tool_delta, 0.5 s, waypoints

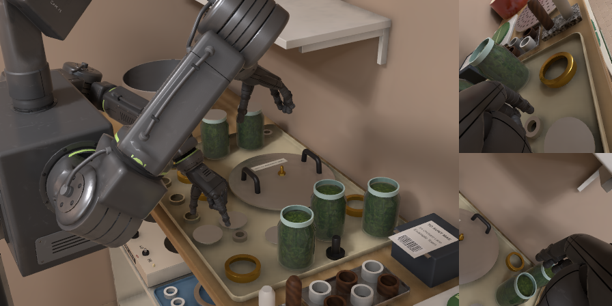R 48 527 1114, 0 100 0, 86 0 51, 81, tips 13 -10 103, 18 89 104, 3 90 105, -11 90 102, -24 88 86. L -66 771 1108, 1 100 1, -84 0 54, 53, tips 12 6 104, 12 -84 105, 5 -36 62, -8 -34 56, -18 -33 50. Base. Camera 832, -2 49 87, 100 3 0

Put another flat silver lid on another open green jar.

R500500500500500500500 L509501539500502502501t500500500i500500500m500500500r500500499l500500500
